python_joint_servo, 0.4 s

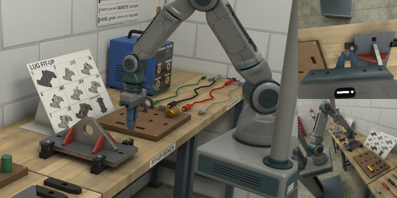R joints -42 30 -24 118 20 36 -5, 469 165 929, 0 0 -100, -15 99 0, 15. Torso joints 550. Base. Camera -546 1505 1524, 55 -78 -29, -80 -59 6
arm.servo_j([-0.733, 0.523, -0.426, 2.051, 0.353, 0.637, -0.081])
arm.gripper.move(0.015)
torso.move(0.550)
base.move(0.000, 0.000, 0.000)

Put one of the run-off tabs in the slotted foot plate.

arm.servo_j([-0.918, 0.558, -0.395, 2.019, 0.357, 0.630, 0.134])
arm.gripper.move(0.000)
